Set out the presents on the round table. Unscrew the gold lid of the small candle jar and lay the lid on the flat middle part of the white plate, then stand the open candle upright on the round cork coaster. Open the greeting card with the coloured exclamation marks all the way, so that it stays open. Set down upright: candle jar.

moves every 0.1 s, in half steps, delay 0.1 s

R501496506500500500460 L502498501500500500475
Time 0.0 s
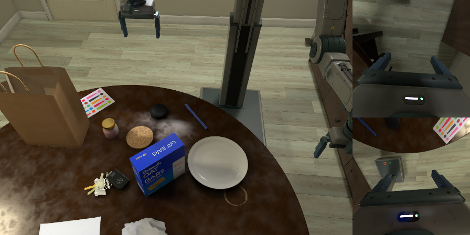C551 R465649464500600500401500511110e420595543 L624698362500600500599500489110e634659450

R489500484492502501500 L492490501498510506500
R470506451482508501500 L474480498491524515500
R440516408468514503500 L455466496484538523500
R414528370457522507500 L442458496479548530500
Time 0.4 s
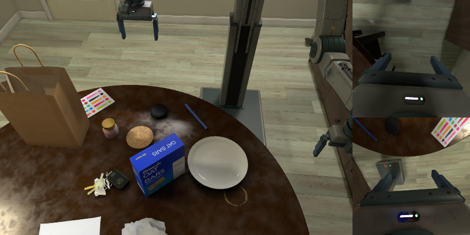C551 R462650460500600495401500513108e420596543 L622697361496600498598504482097e634659451

R398540347453528509500 L434448497475556532500
R397554339454532510500 L430444499473560535500
R409566343461534510500 L426436503467566535500
R431574355470532512500 L419424510459576539500
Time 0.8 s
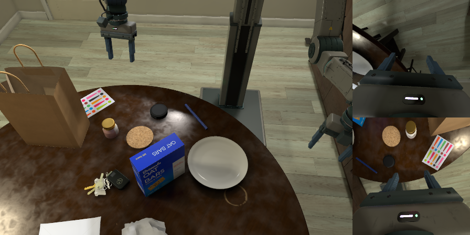C551 R445657436494596471404502528070e427625538 L611689361476596489586516451085e634662453

R457576373479528511500 L408408520448586543500
R480568398487522510500 L400394531437596548500
R497554426492516507500 L395384547427602552500
R502532458 L395380563419606556500
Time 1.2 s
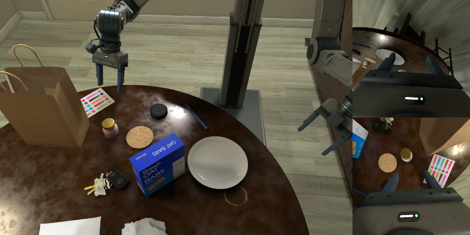C551 R438669415484591463409501541070e443652521 L596675364447583482548512413085e634665456

L401382575412604558500
L411390585408598563500
L424400588407588567500
L439416584411576572500
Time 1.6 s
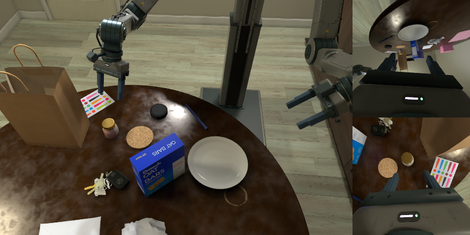C551 R438672412482591462410501544070e450658516 L579656375415552490495472404085e635669460

L458430574415562576500
R503496500 L475446562424548578500
L490460548433534577500
L504472534442520574500
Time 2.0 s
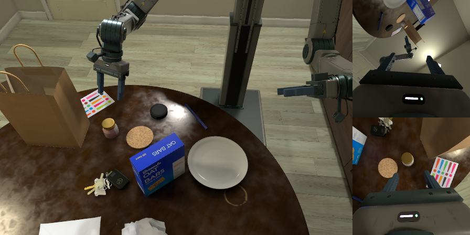C551 R438672411482591462410500544070e450658516 L572645387401512508486428432085e636673466

L513482523453508570500
L521492512461498563500
R503496502 L525496504469492557500
L527502498475488549500
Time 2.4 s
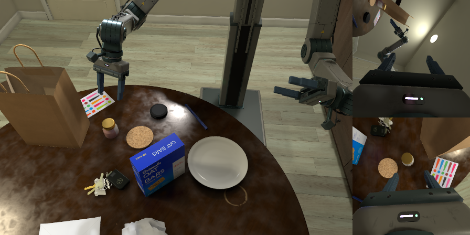C551 R438672411482591462410500544070e450658516 L574643391404476514515412454085e636675470

L526504495480486542500
L528506494483484538500
L525506494487484530500
L518504496492490519500
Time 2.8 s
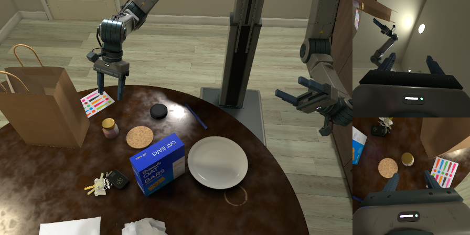C551 R438672411482591462410500544070e450658516 L578644389411455511539414467085e636677473

hold
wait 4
L502496504
R504492505 L504494505
L504494505
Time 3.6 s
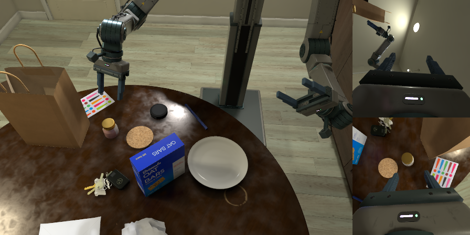C551 R438672411482591462410500544070e450658516 L579644389414450509545416470085e636678474

hold
hold
hold
R498514480
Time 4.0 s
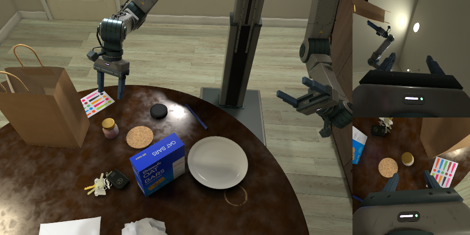C551 R438672412482591462410501544070e450658516 L579644389414450509545416470085e637678474

R492530458
R487550432
R486560421
R489562430
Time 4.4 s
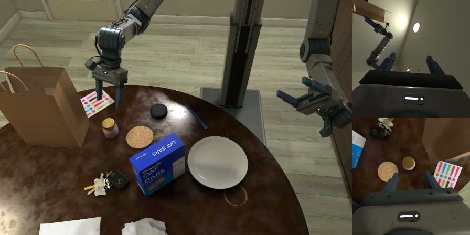C551 R436677405482591462410501544070e454660511 L579644389414450509545416470085e637678474

R493560451
R497554475
R499548492
R501534498
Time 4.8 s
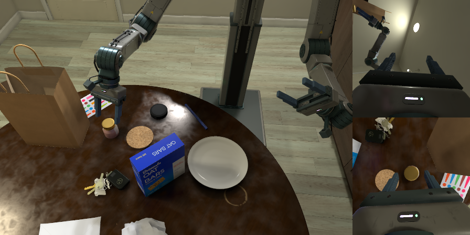C551 R435688396482591462410501544070e462663502 L579644389414450509545416470085e637678474

hold
hold
R502498501499500502493
hold
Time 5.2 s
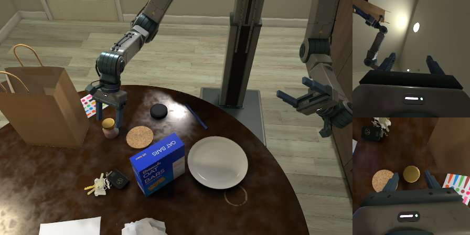C551 R434691396482591462410500544070e463665503 L579644389414450509545416470085e637678474

hold
R502496504500500500493
hold
R503496502500500500493
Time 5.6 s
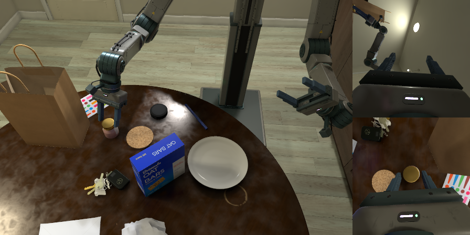C551 R434691396482590462410500544056e463665503 L579644389414450509545416470085e637678474

hold
R502496501500500500493
R502496501
R502496501500500500493
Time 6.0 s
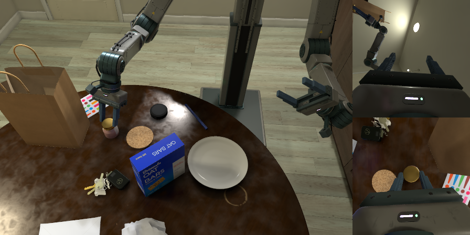C551 R434691396482591462410500544044e463665503 L579644389414450509545416470085e637678474

hold
R502496501500500500493
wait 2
R502468501
R504438501
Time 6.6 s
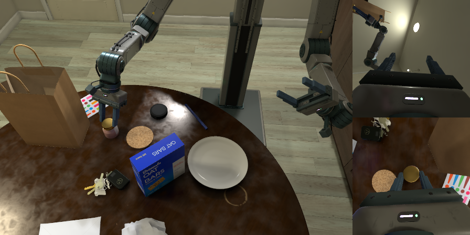C551 R434691396482591462410500544043e463665503 L579644389414450509545416470085e636678474

R512400501498500499500
R530380503496498495500
R573382501494492485500
R616396497490486474500
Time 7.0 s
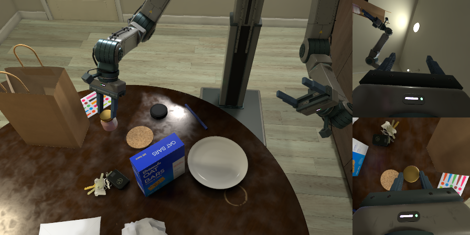C551 R437677396483591461410502544043e461662501 L579644389414450509545416470085e637678474

R653416495487482465500
R673430493485482461500
R682438495484480459500
R685440497485480458500
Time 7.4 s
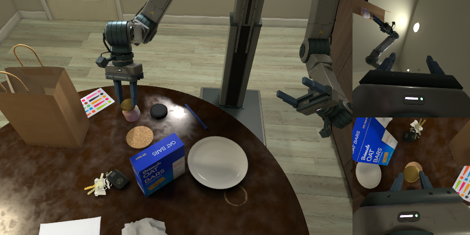C551 R460664395504589454409522535043e462661497 L579644389414450509545416470085e637678474

R685438497485480458500
R685438497485480458500
R685438497485478458500
R685438497483478456500
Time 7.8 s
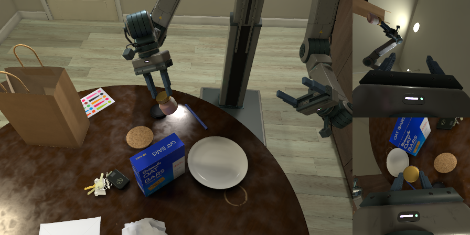C551 R489654393528581448413545522043e472666493 L579644389414450509545416470085e636678474

R685436497483480456500
R685434497483480456500
R684434499483480456500
R682434500485480458500
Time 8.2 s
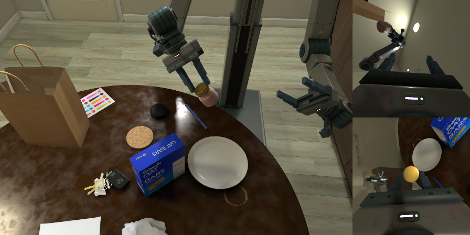C551 R519645392552566446424565508043e488671487 L579644389414450509545416470085e636678474

R675436500485480458500
R664438501485482461500
R638446501487484467500
R609456504490488474500
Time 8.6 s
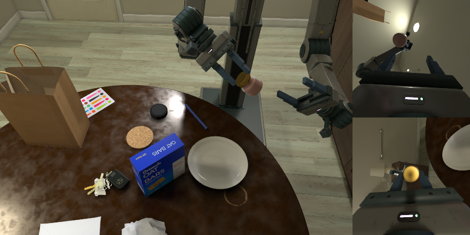C551 R547635391571548448441581494043e511674482 L579644389414450509545416470085e636678474

R566472503492492484500
hold
hold
hold
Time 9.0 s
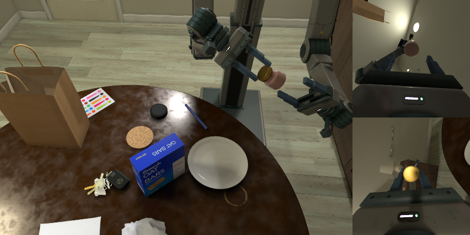C551 R558631391577539450449585488043e524674481 L580644389414450509545416470085e637678474

hold
hold
R502496504
hold
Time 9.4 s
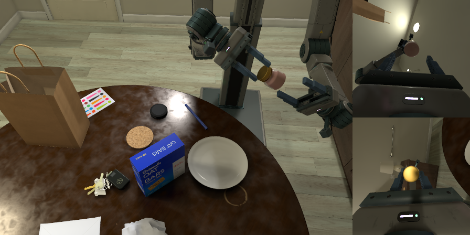C551 R558631391577539450449585488043e524674481 L579644389414450509545416470085e637678474

hold
R499496504
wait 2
L484486505
L465476509
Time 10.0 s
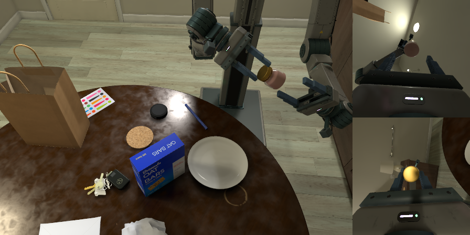C551 R558631391577539450449585488043e524674481 L579644389414450509545416470085e637678474

L449466511
L443464511
L441462510
L447466509
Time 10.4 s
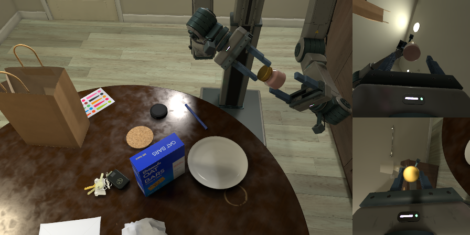C551 R558631391577539450449585488043e524674481 L572639390414450509545416470085e631678475

L464476507
L482486506
hold
L500496503500500500493
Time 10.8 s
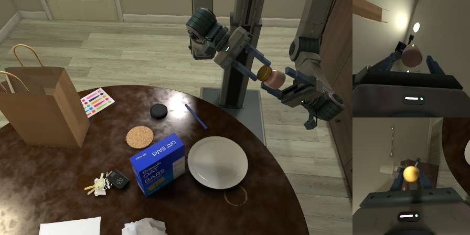C551 R558631391577539450449585488043e524674481 L566636391414450509545416470085e626677475

hold
hold
hold
L500498503500500500493
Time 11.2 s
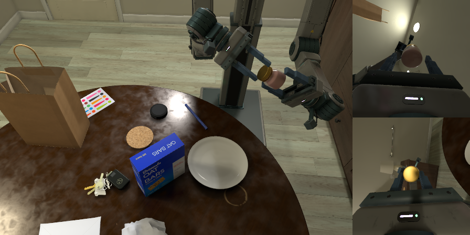C551 R558631391577539450449585488043e524674481 L566636391414450509545416470078e626677475

hold
L502498504500500500493
hold
L500496503499500502493
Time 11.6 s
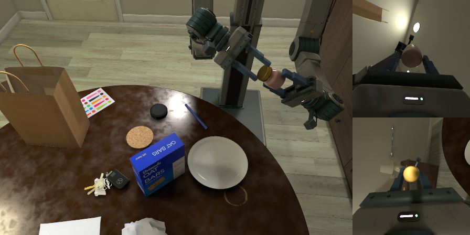C551 R558631391577539450449585488043e524674481 L566636391414450509545416470064e626677475

L500496503
L500496503500500500493
hold
R502496504500500497500 L500498503500500500493
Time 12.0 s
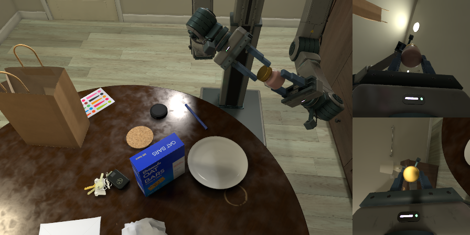C551 R558631391577540450449585488043e524674481 L566636391414450510546416470052e626677475

hold
L500498503500500500493
hold
hold
L500498503538520497500
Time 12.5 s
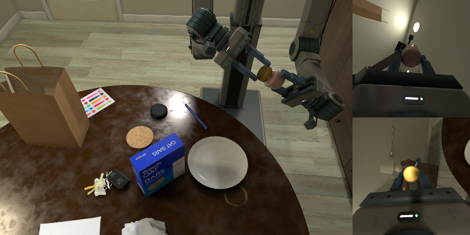C551 R558631391577539450449585488043e524675481 L566636391414450510546416470051e626677475

L500498503575542492500
R500494503 L500496503607562490500
L500498503620570489500
L499498502624574488500
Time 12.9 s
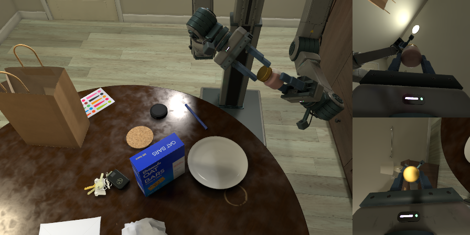C551 R558631391576540449449586491043e524675481 L566636391414449509533433433051e626677475

L498500503624574488500
L499500504621574485500
L498500506618572485500
L499500507618572485500
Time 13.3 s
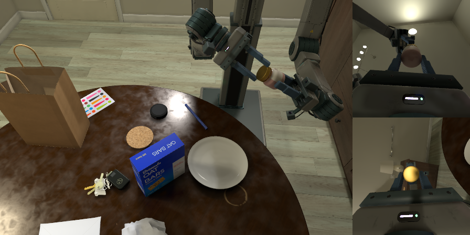C551 R557631392577540450449585489043e524675482 L566635391415449508494494400051e625677475

L499500507617572487500
L499500507618574488500
R501494498 L499498507618574488500
L499498507618574488500
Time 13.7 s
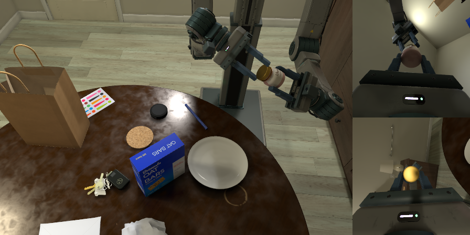C551 R557631392577540451449585489043e523675481 L566636391414449507460557428051e626677475

L499498507618574488500
L499498507617572490500
R500496500 L499498507618572488500
L499498507618572488500
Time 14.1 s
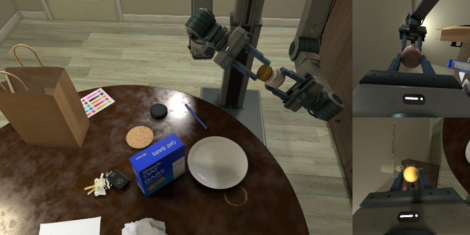C551 R558631392578539451450586488043e523675481 L566636391414449508449586498051e626677475

R498496499 L499498507618572485500
L499498507618574485500
L501498506616574484500
L501498506616574484500
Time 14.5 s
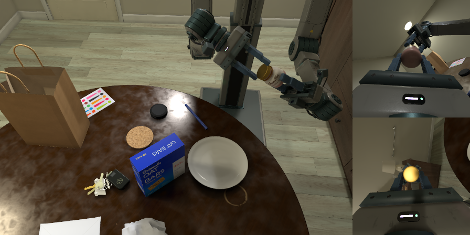C551 R557631392579537450452587488043e523675482 L566636391415448508467564569051e625677476

R498498499 L501498506616574484500
L499496507617574487500
L501496508617574487500
L501496508617574487500
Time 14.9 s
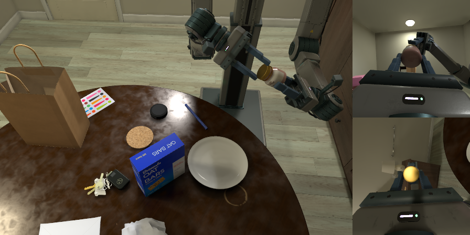C551 R557631392578538450451586488043e523675482 L566636391414449508505506600051e625677475

L502496507617574487500
L501496506618572488500
L501494506611568490500
L501494506582550493500
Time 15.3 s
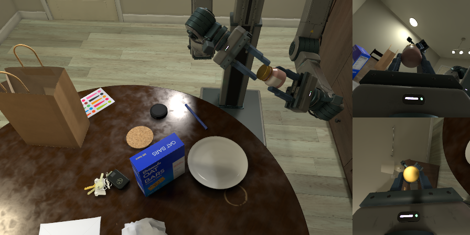C551 R557631392577538450450586488043e523675481 L566636391414450508540443572051e626677475

R499498502
hold
hold
hold
